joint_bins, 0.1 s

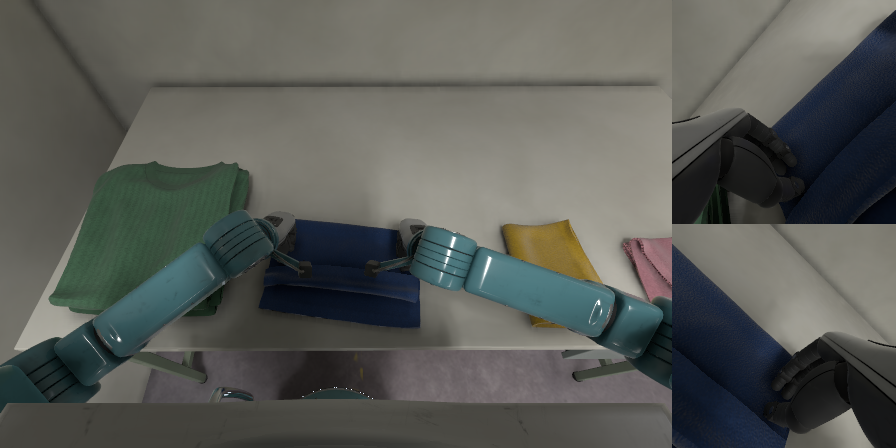R joints 36 35 -68 119 7 -88 77, 404 -132 821, -4 0 -100, 99 -13 -4, 15, tips 15 32 124, 21 61 125, 4 62 125. L joints 23 24 -49 115 5 -83 46, 419 100 821, -5 1 -100, -99 13 5, 15, tips 15 -32 125, 21 -61 125, 4 -62 125. Torso joints 334. Base. Head 0 57. Camera 128 0 1376, 54 0 -84, 0 -100 0

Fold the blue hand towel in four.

128 128 128 129 128 128 128 66 128 128 128 128 128 128 128 128 128 128 128 128 129 128 128 128 67 128 128 128 128 128 128 128 128 128 128 128 128 128 128 128
